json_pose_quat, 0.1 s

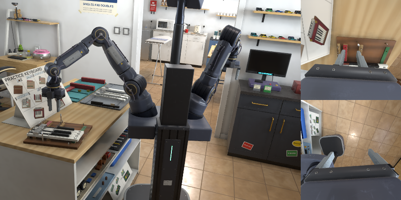R 286 -426 1108, 0 0 -100, 0 -100 0, 110. L -31 642 955, -1 1 -100, -17 -98 -1, 35. Base. Camera -1364 230 1544, 93 -8 -35, -6 -100 8
{"right": {"position": [0.286, -0.426, 1.108], "rotation": [0.000, 1.000, 0.000, 0.000], "gripper": 0.110}, "left": {"position": [-0.031, 0.642, 0.955], "rotation": [0.003, -0.996, 0.087, 0.007], "gripper": 0.035}, "base": [0.000, 0.000, 0.000]}

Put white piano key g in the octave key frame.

{"right": {"rotation": [-0.001, 1.000, 0.000, -0.001]}, "left": {"position": [0.024, 0.621, 0.955], "rotation": [-0.001, -0.995, 0.095, 0.007]}}
